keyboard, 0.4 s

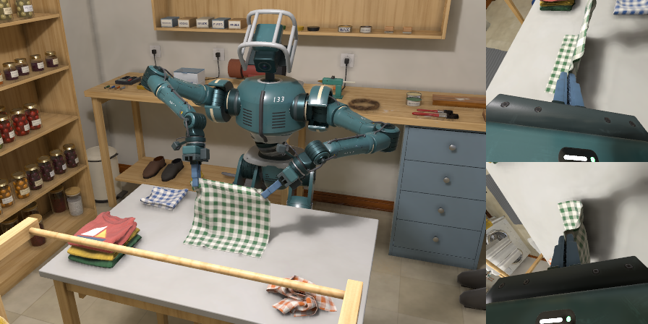R -172 690 1365, 1 88 -48, 31 45 84, 2. L 58 694 1288, -77 64 -7, 19 34 92, 3. Base. Camera 1661, -1 41 91, 100 2 0

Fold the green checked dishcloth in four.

R> d5 f13 w12 i1 l1 x2 L> d4 f11 w12 l1 z2
